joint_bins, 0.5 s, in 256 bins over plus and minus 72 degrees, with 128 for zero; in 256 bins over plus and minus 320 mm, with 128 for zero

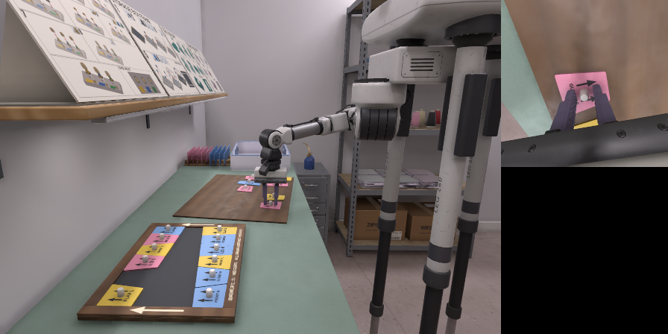R joints 103 87 -103 133 79 -82 -54, 514 -205 24, 0 0 -100, 100 -10 0, 26. Torso joints 648. Base. Camera 554 872 410, 3 -97 -23, -100 -3 -1

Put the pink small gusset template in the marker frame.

128 128 128 128 128 128 128 0 128 128 128 128
